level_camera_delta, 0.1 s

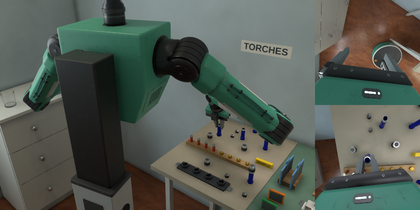R 285 760 1293, 19 94 27, 81 0 -59, 19. L -391 668 1565, 0 100 0, 89 0 -45, 110. Base. Camera 1661, -2 44 90, 100 4 0

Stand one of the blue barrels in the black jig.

R467494469499498500494 L500500500500500500500 B500500500
